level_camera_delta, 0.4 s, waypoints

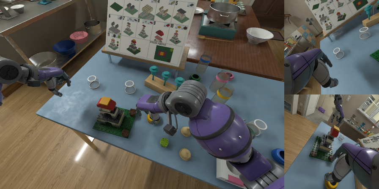R 16 440 231, -1 100 1, -82 -2 57, 29, tips 16 17 124, 15 76 125, 6 44 70, -10 40 63. L -340 420 361, 0 100 0, -26 0 -97, 27, tips 14 -18 124, 15 -76 125, 7 -43 74, -10 -41 66. Base. Head 0 52. Camera 1279, 0 79 62, 100 0 0

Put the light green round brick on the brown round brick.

R569521429498479499501t500500500i500500500m500499504r500500503 L500500500500500500499t500500500i500500500m500500500r500500500 B500500500
